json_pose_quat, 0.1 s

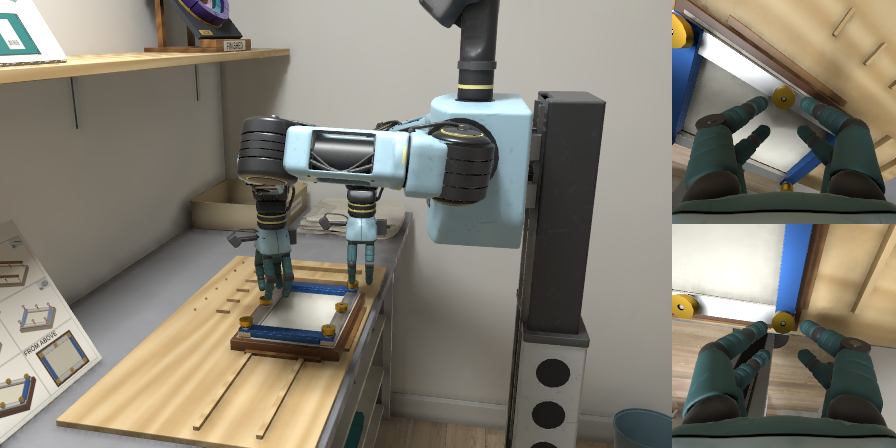R 272 -122 907, 1 0 -100, 15 -99 0, 33, tips 18 -24 131, 19 24 131, -19 24 131, -19 -24 131. L 436 -15 902, 0 1 -100, 54 -84 -1, 33, tips 19 24 131, 19 -25 131, -19 -24 131, -19 24 131. Base. Camera 56 1143 1403, 20 -94 -29, -98 -21 0
{"right": {"position": [0.272, -0.122, 0.907], "rotation": [0.001, 0.997, 0.077, 0.003], "gripper": 0.033, "thumb": [0.018, -0.024, 0.131], "index": [0.019, 0.024, 0.131], "middle": [-0.019, 0.024, 0.131], "ring": [-0.019, -0.024, 0.131]}, "left": {"position": [0.436, -0.015, 0.902], "rotation": [0.003, -0.959, -0.283, -0.001], "gripper": 0.033, "thumb": [0.019, 0.024, 0.131], "index": [0.019, -0.025, 0.131], "middle": [-0.019, -0.024, 0.131], "ring": [-0.019, 0.024, 0.131]}, "base": [0.000, 0.000, 0.000]}

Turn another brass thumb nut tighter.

{"right": {"position": [0.271, -0.122, 0.896], "rotation": [0.001, 0.997, 0.075, -0.001], "gripper": 0.030, "thumb": [0.018, -0.022, 0.131], "index": [0.019, 0.021, 0.131], "middle": [-0.019, 0.022, 0.131], "ring": [-0.019, -0.021, 0.131]}, "left": {"position": [0.435, -0.015, 0.892], "rotation": [-0.001, -0.957, -0.290, 0.004], "gripper": 0.031, "thumb": [0.019, 0.022, 0.131], "index": [0.019, -0.022, 0.131], "middle": [-0.019, -0.021, 0.131], "ring": [-0.019, 0.021, 0.131]}}
